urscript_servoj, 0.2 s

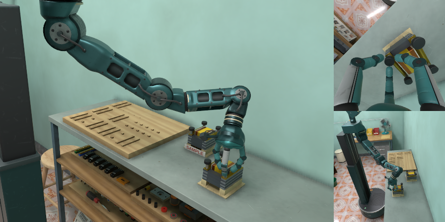R joints 38 51 46 -39 -110 -76, 453 -372 107, 0 0 -100, 88 48 0, 31, tips 0 -24 153, 20 12 153, -21 12 153. Torso joints 743. Base. Camera -314 -943 665, 61 71 -36, 77 -64 5
servoj([0.6599, 0.8912, 0.8012, -0.6835, -1.9279, -1.3316])
rq_move(202)
set_thumb([0.000, -0.024, 0.153])
set_index([0.020, 0.012, 0.153])
set_middle([-0.021, 0.012, 0.153])
set_torso([0.743])
set_base([0.000, 0.000, 0.0000])

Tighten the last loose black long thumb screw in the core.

servoj([0.6599, 0.8888, 0.8068, -0.6841, -1.9303, -1.3343])
set_base([0.000, 0.000, 0.0002])
